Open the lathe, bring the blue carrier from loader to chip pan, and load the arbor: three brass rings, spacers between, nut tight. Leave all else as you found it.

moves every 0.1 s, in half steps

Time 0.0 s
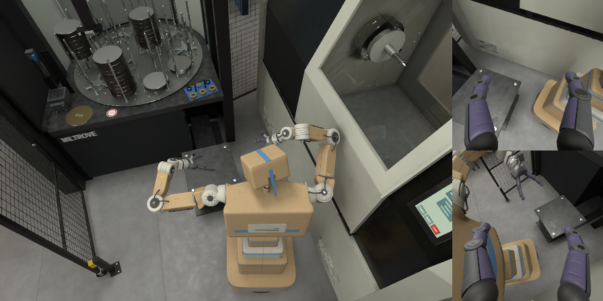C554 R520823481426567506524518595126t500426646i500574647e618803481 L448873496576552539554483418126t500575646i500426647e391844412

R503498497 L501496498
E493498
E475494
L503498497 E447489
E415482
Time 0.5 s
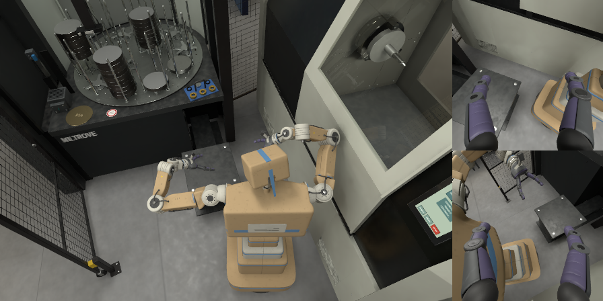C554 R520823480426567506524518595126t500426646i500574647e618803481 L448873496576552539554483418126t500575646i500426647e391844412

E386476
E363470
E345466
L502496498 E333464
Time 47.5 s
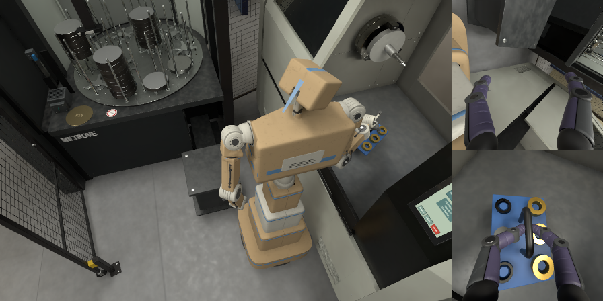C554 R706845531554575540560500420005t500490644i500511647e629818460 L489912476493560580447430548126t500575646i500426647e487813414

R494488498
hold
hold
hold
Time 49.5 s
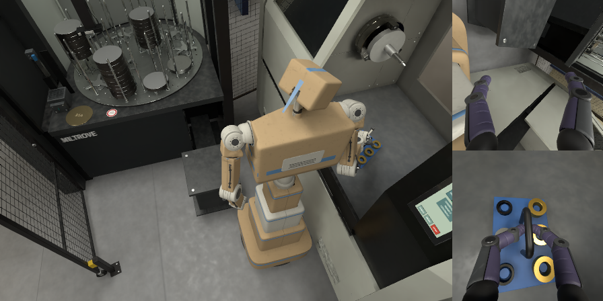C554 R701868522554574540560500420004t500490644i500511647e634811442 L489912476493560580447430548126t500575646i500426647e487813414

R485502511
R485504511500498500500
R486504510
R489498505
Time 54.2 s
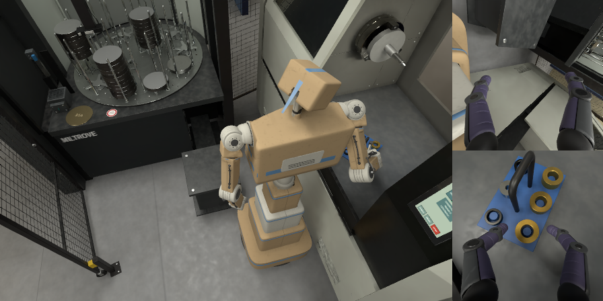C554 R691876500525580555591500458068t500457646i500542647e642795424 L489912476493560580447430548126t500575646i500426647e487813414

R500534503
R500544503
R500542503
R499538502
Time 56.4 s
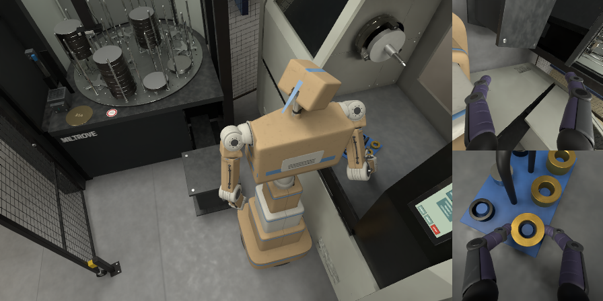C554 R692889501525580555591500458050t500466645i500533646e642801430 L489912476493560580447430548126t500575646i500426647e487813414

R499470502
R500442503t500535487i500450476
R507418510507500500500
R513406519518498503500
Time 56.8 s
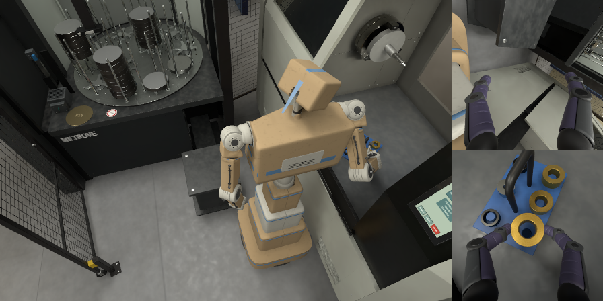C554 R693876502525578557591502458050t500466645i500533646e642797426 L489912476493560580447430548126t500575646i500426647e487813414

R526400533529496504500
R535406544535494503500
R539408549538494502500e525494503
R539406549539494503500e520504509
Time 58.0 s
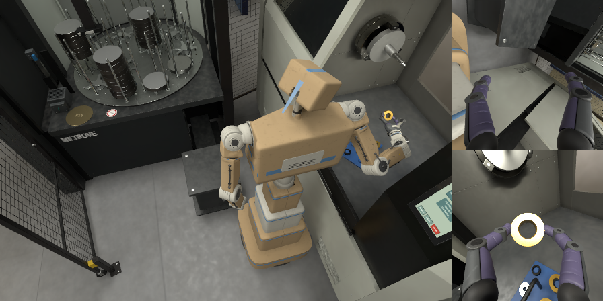C554 R716820531512515598593534483050t500466645i500533646e660796433 L489912476493560580447430548126t500575646i500426647e487813413

R537406551539496503500
R536410550539496503500
R536408553539496503500
R536408553539496503500
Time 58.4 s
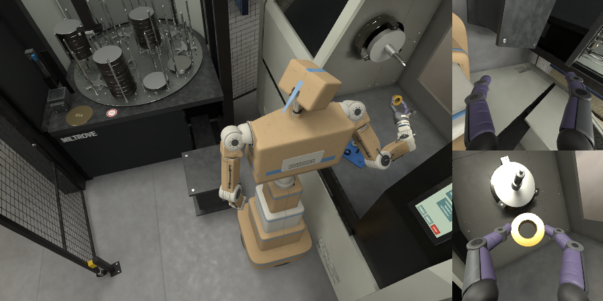C554 R725798543508483598592539499050t500466645i500533646e668799444 L489912476493560580447430548126t500575646i500426647e487813413

R536406553539496503500
R535408551539496503500
R535408551538496505500
R533412553537496504500
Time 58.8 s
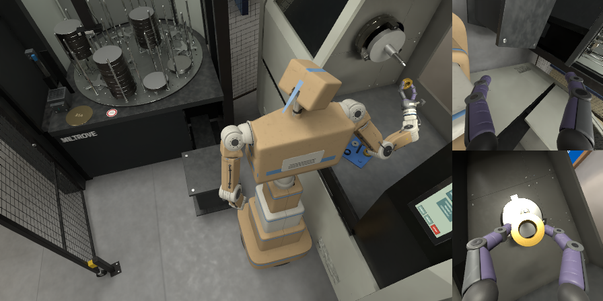C554 R733781552506460591591540512050t500467645i500533646e676800460 L489912476493560580447430548126t500575646i500426647e487813413

R523426561530496502500
R512440570523498502500
R497466569513500502500
R488486558
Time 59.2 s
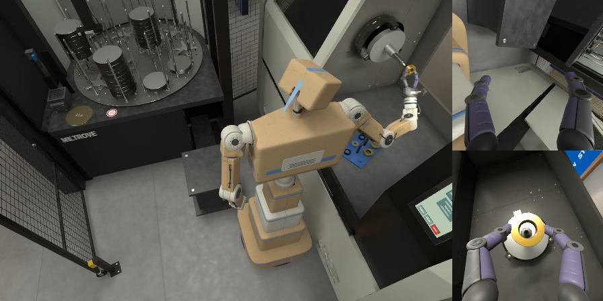C554 R736769567505444583590539521050t500467645i500533646e681798476 L489912476493560580447430548126t500575646i500426647e487813413

R488496534
hold
hold
hold
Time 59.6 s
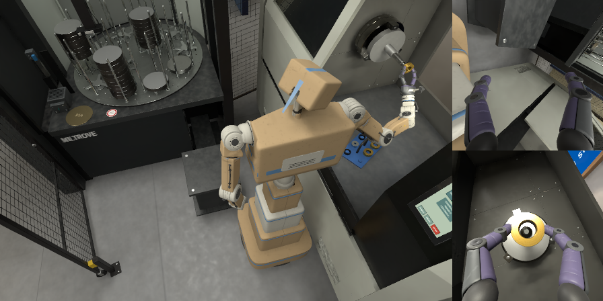C554 R735769569505444583590539521050t500467645i500533646e681799479 L489912476493560580447430548126t500575646i500426647e487813413

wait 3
R496494499
R495494497
R495494497
hold
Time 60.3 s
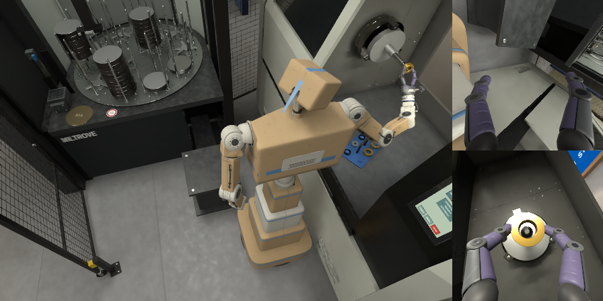C554 R735769569505445583590539521050t500467645i500533646e681799479 L489912476493560580447430548126t500575646i500426647e487813413

hold
R492496519
R486496537
R487496540
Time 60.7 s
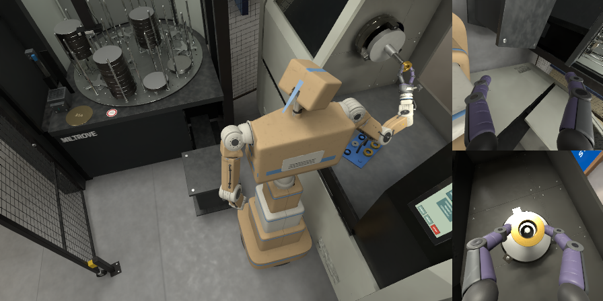C554 R734769574505444583590539521050t500467645i500533646e681799481 L489912476493560580447430548126t500575646i500426647e487813413

R488496534
R490496532
R487494535
R485494548
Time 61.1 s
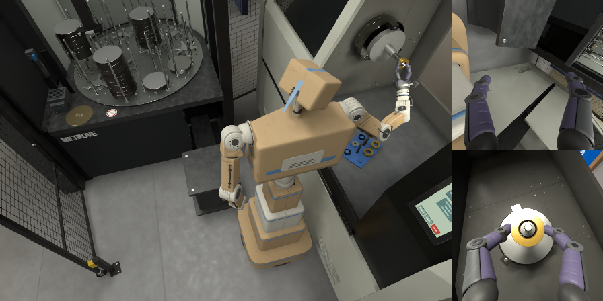C554 R732769582505444583590539521050t500467645i500533646e681798487 L489912476493560580447430548126t500575646i500426647e487813413

R483496559
R482496563
R482494561
R486494547
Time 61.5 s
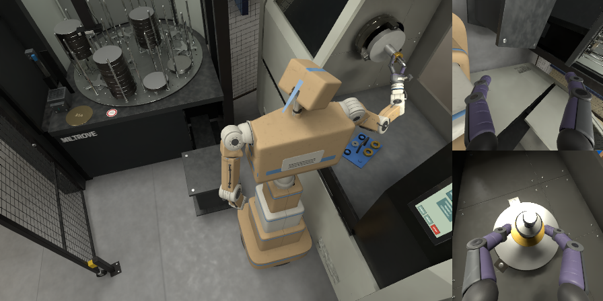C554 R729770595505444583590539521050t500467645i500533646e681795496 L489912476493560580447430548126t500575646i500426647e487813413

R489494529
R495494511
hold
hold
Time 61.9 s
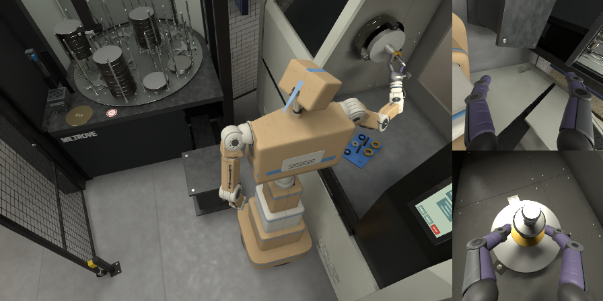C554 R728769597505444583590539521050t500467645i500533646e681794499 L489912476493560580447430548126t500575646i500426647e487813413

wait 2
R496496502t500518496i500472492
Rt500499500i500499500
R497496500t500498500i500502500
Rt500496500i500504500
R497496498t500493500i500507500
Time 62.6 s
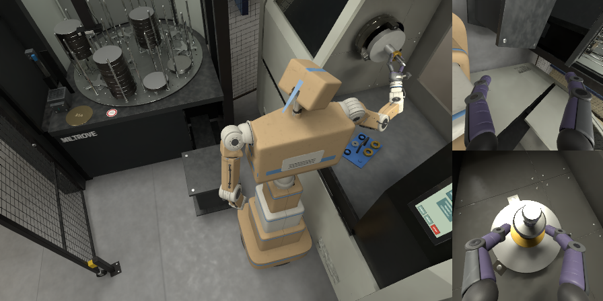C554 R728769597505444583590539521057t500463645i500537646e681794499 L489912476493560580447430548126t500575646i500426647e487813413

R496500492t500492500i500507500
R495514472t500495500i500505500
R493530451t500505500i500495500
R487550432494500498500t500511500i500485499
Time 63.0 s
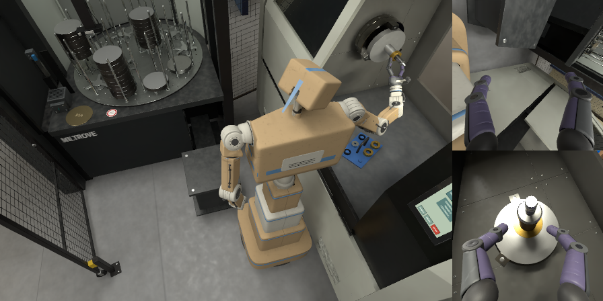C554 R727774590505445583590539520063t500460646i500540646e680797495 L489912476493560580447430548126t500575646i500426647e487813413

R479562422487502498500t500504500i500496500
R467566425478502497500t500508499i500488498e471538403
R456568434469502495500t500499501i500503501
R450572440465502495500t500499501
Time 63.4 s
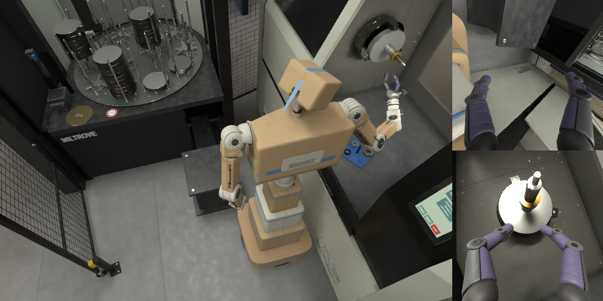C554 R720790576506462592591540511049t500466646i500532646e673805476 L489912476493560580447430548126t500575646i500426647e487813413

R452570444463502493500i500505501
R452570446463502493500t500499500
R452568446463502493500
R452568446463504493500
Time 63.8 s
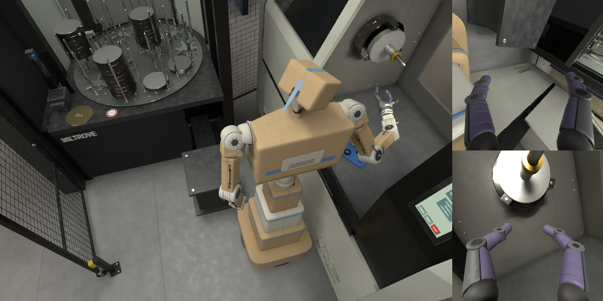C554 R712804566507485599592538499055t500464646i500535647e666807457 L489912476493560580447430548126t500575646i500426647e487813413

R452568446462502495500
R451570448462502495500
R451570448462502495500
R451570448462502495500
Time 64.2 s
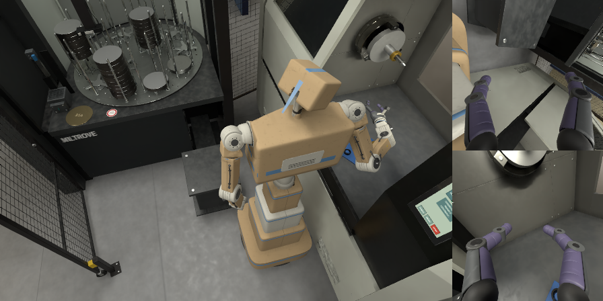C554 R701822553510515598594532486055t500464646i500535647e658805444 L489912476493560580447430548126t500575646i500426647e487813413

R451570448462502495500
R451570448462504495500
R450568450462504495500
R451568451462502495500
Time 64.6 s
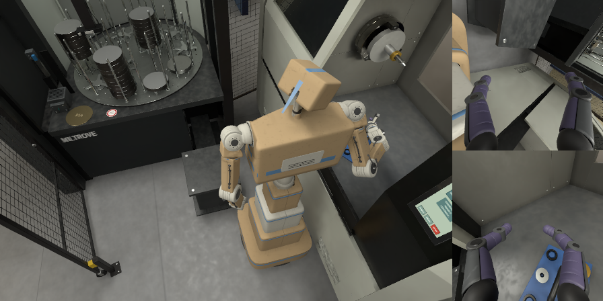C554 R691838542514541590594523475055t500464646i500535647e651802435 L489912476493560580447430548126t500575646i500426647e487813413

R451572448460502494500
R453572449462502495500
R451570451462504495500
R453570452462504495500
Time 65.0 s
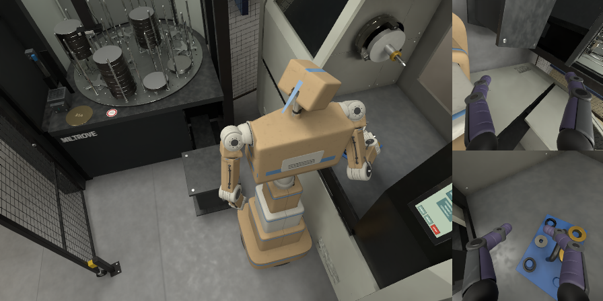C554 R681854530518564575594511468055t500464646i500535647e643801430 L489912476493560580447430548126t500575646i500426647e487813413

R453572452462504495500
R458574453463502496500
R468574455469502495500
R490564466481502496500
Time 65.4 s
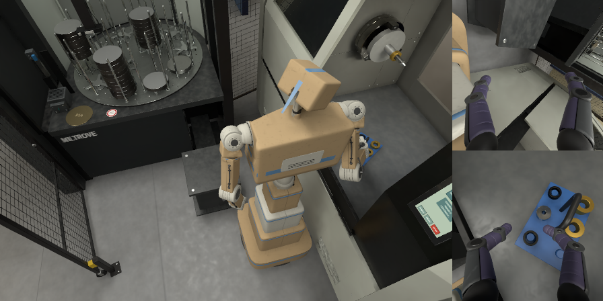C554 R673870520521579558594501465055t500464646i500535647e633802430 L489912476493560580447430548126t500575646i500426647e487813413

R505554476
R508530489
hold
hold
hold
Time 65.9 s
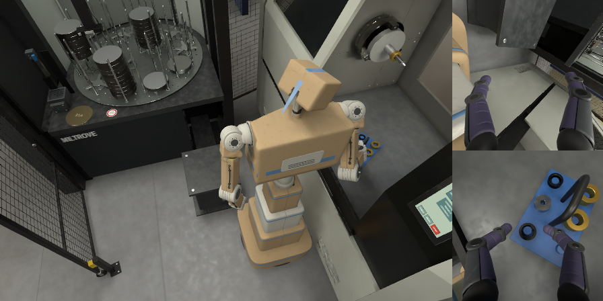C554 R675876518522579557594500465055t500464646i500535647e632803431 L489912476493560580447430548126t500575646i500426647e487813413

hold
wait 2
R502500504
hold
hold
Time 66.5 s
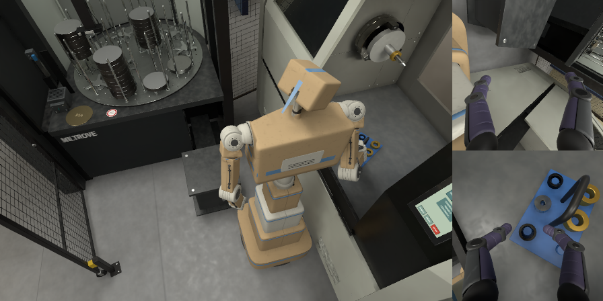C554 R675876518522579557594500465055t500464646i500535647e632804431 L489912476493560580447430548126t500575646i500426647e487813413

hold
R502518501499500502500
R502538501
R503546502
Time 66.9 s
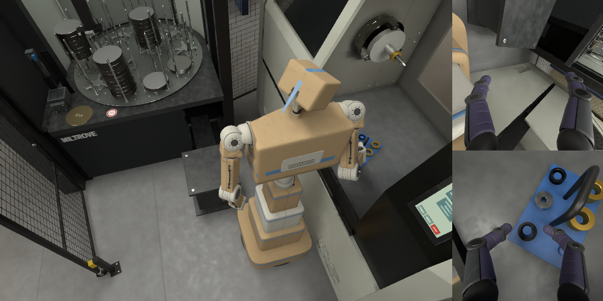C554 R675880518521580556594500465055t500464646i500535647e633805433 L489912476493560580447430548126t500575646i500426647e487813413

R502544501
R500540500
R499534502
R499518502
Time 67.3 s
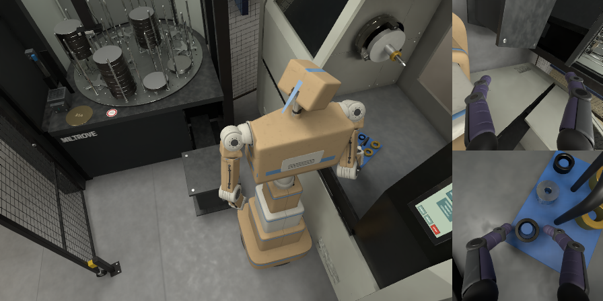C554 R676889518521580557594501465055t500464646i500535647e633807437 L489912476493560580447430548126t500575646i500426647e487813413

hold
hold
Rt500506500i500494500
Rt500504499i500495499
Rt500515497i500479495
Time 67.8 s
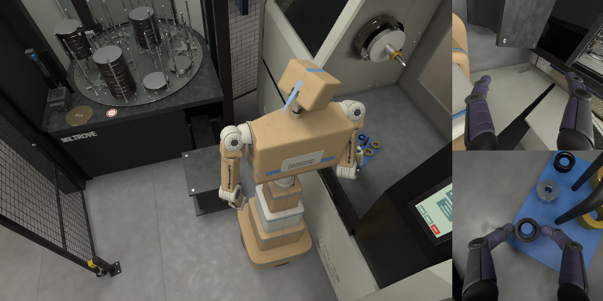C554 R676889518521580556594500465046t500468646i500531646e633808437 L489912476493560580447430548126t500575646i500426647e487813413

Rt500505500i500495500
Rt500500501i500500501
Rt500513497i500481495
R500500500t500527490i500462483
Rt500534484i500453473
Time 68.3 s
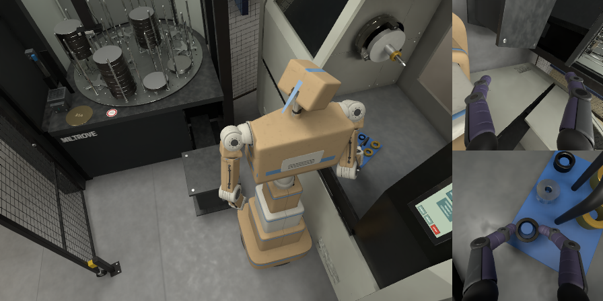C554 R676890518521580556594500465037t500472646i500526646e633808437 L489912476493560580447430548126t500575646i500426647e487813413

Ri500454474
Rt500535484i500453474
hold
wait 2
R500472500e508490486
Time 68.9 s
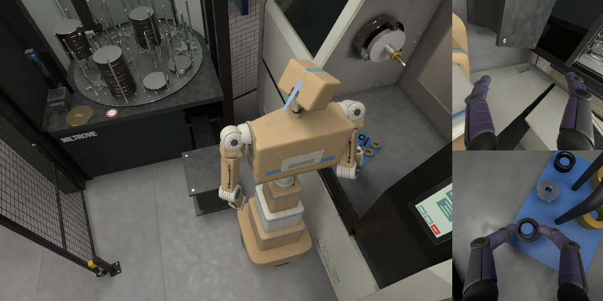C554 R676890518521580556594500465036t500473645i500526646e633808437 L489912476493560580447430548126t500575646i500426647e487813413

R500444500
R499422502
R499412502
R502410504502500501500
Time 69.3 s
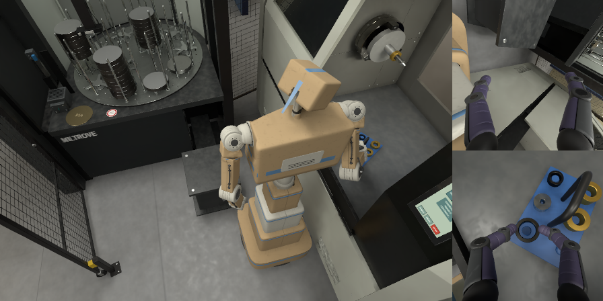C554 R676875518521580556593500464036t500473645i500526646e634803431 L489912476493560580447430548126t500575646i500426647e487813413

R507410507506498502500
R521410515516498502500
R534412522525496503500
R544416528533496506500
